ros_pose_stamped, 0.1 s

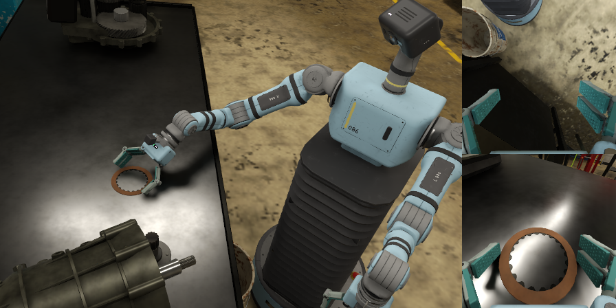R 579 -485 13, 82 -16 -55, -14 -99 9, 120. L 551 212 18, 0 0 -100, 0 100 0, 120. Camera 1113 157 883, -64 -38 -67, -60 79 13
right_pose: {position: {x: 0.5786, y: -0.4855, z: 0.0130}, orientation: {x: 0.879, y: -0.042, z: 0.469, w: 0.071}}
right_gripper: {position: 0.1200}
left_pose: {position: {x: 0.5514, y: 0.2123, z: 0.0184}, orientation: {x: 0.000, y: 1.000, z: 0.000, w: 0.000}}
left_gripper: {position: 0.1200}

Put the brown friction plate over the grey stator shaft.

right_pose: {position: {x: 0.5793, y: -0.4862, z: 0.0118}, orientation: {x: 0.879, y: -0.046, z: 0.468, w: 0.073}}
right_gripper: {position: 0.1110}
left_pose: {position: {x: 0.5519, y: 0.2119, z: 0.0181}, orientation: {x: 0.000, y: 1.000, z: 0.000, w: 0.000}}
